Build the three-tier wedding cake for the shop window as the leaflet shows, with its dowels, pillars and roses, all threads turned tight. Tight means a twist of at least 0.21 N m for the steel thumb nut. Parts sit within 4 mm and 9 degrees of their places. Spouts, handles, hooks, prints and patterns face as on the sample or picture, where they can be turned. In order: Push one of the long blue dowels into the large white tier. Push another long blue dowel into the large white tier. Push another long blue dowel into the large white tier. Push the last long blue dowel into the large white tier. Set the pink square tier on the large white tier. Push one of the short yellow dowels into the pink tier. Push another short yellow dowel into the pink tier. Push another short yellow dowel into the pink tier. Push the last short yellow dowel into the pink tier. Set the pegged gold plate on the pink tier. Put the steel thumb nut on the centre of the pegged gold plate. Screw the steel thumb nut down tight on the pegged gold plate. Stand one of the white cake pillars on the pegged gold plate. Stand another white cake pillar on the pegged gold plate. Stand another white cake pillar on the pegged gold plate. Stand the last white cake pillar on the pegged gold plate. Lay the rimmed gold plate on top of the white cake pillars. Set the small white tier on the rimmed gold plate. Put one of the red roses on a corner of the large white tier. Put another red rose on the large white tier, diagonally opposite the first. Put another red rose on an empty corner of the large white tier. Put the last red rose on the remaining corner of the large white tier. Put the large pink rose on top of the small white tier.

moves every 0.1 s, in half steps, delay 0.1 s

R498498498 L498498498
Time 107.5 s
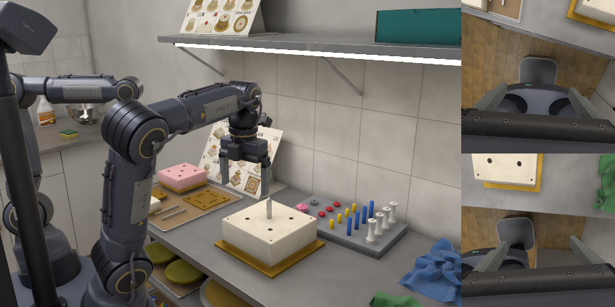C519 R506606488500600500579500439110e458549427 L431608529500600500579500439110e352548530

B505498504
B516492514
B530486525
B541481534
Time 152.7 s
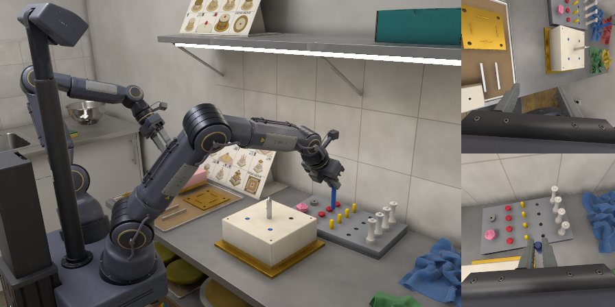C519 R573631545546576545571500429012e484563476 L442618601554579472544445429064e343550584

R431504515500464500500
R427506516500464500500
R427510516500464500500
R423514516500464500500
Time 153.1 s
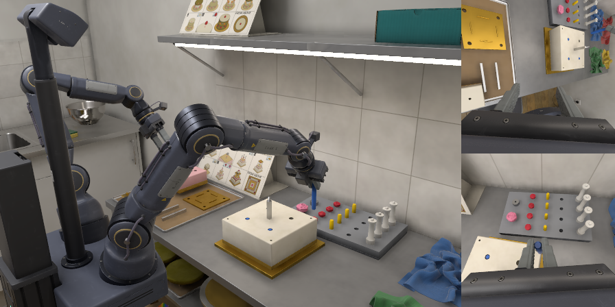C519 R558633548532576556587500450012e481562470 L442618601554579472544445429064e343550584

R423516516500466500500
R439520513500474502500
R460520507500482502500
R480514504
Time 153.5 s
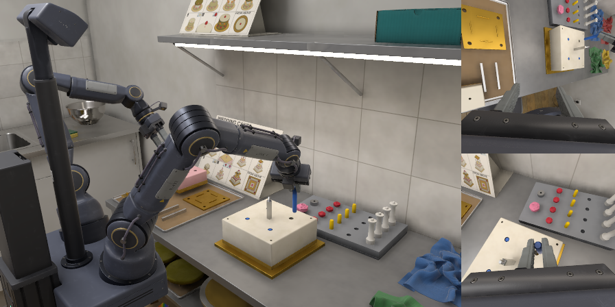C519 R546638551520577561595500469012e480563467 L442618601554579472544445429064e343550584

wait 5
R498498498
hold
R498498498
hold
hold
R498512500
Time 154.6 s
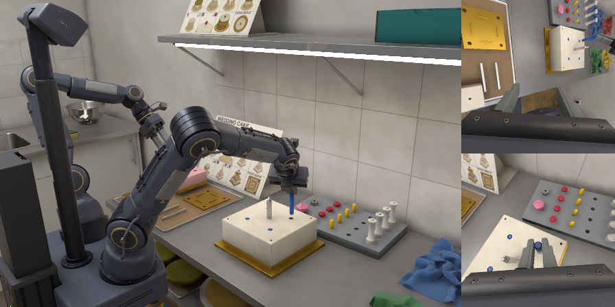C519 R545638551519577561595500470012e480563467 L442618601554579472544445429064e343550584

R498526502
R496532502
R498528500
R498540498
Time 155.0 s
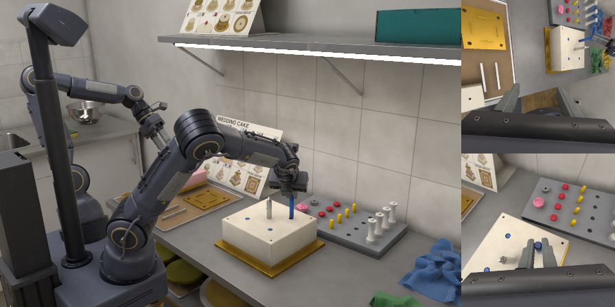C519 R545644551519576561595500470012e483565467 L442618601554579472544445429064e343550584

R498554498
R500562498
R500558498
R498546498
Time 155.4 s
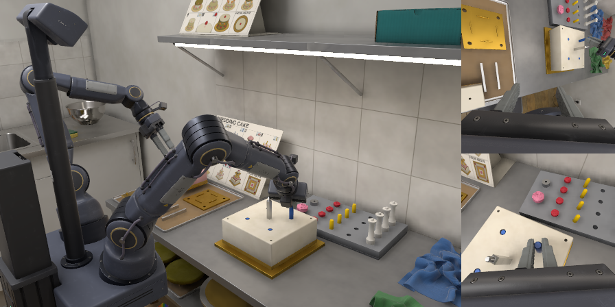C519 R545654551519576562595500470012e488569466 L442618601554579472544445429064e343550584

R498534498
R498518498
hold
hold
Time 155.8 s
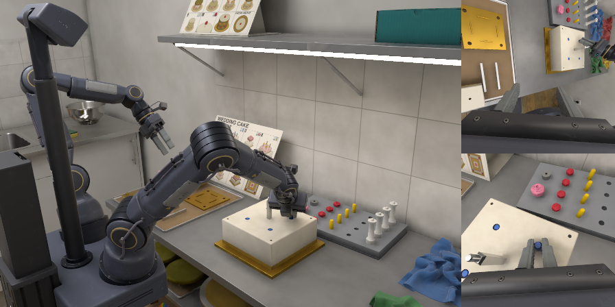C519 R545659551519576562595500470012e490571467 L442618601554579472544445429064e343550584

R498502498500498500518
hold
R498502498500500500500
hold
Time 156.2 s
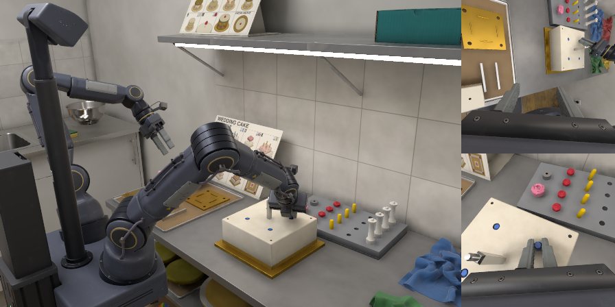C519 R545660551519576562595500470022e490572466 L442618601554579472544445429064e343550584

hold
hold
R500494498
R504472498
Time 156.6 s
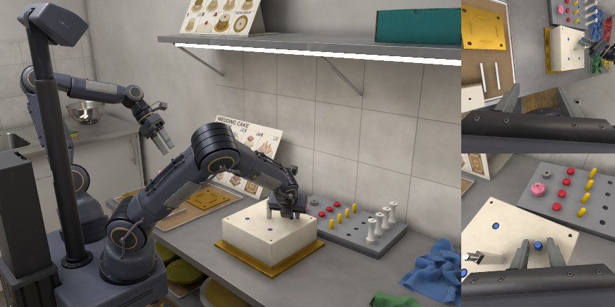C519 R545660551519576562595500470030e490572466 L442618601554579472544445429064e343550584

R508452497
R518458495
R523480492
R518502495
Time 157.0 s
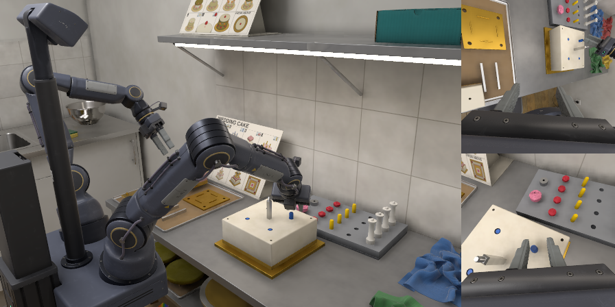C519 R550652550519576562595500470030e488570466 L442618601554579472544445429064e343550584

R506512498
R498516500
R496518500
R498522498
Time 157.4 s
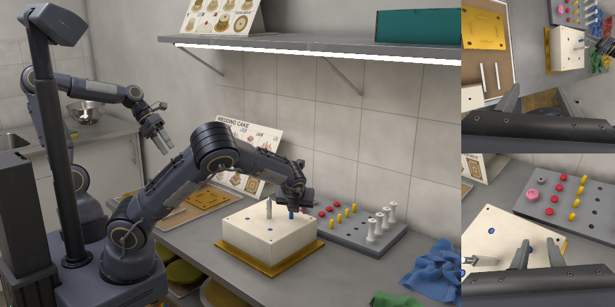C519 R550655550519576562595500470030e490572466 L442618601554579472544445429064e343550584

R498526498
R496528498
R496526498
R496518498
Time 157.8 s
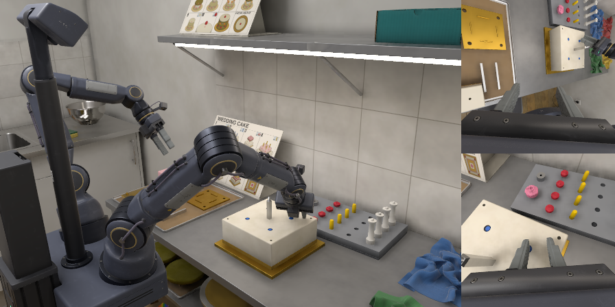C519 R550660550519576562595500470030e492574466 L442618601554579472544445429064e343550584

hold
hold
R498496498498500502534 L486494497
R498482502 L472488502
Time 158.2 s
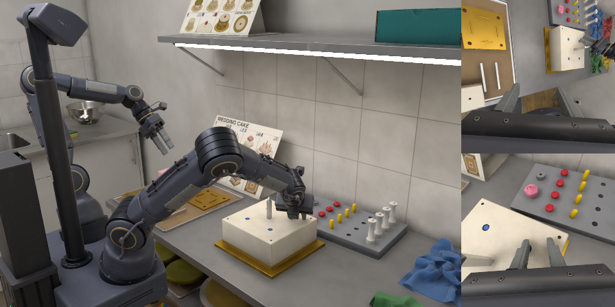C519 R550659550519576562595501470030e492574466 L440617601554579472544445429064e342550584

R499462516498500502500 L462498531
R497450534498502504500 L459512561
R485448559499504508500 L463526585
R468452579497504510500 L467536595
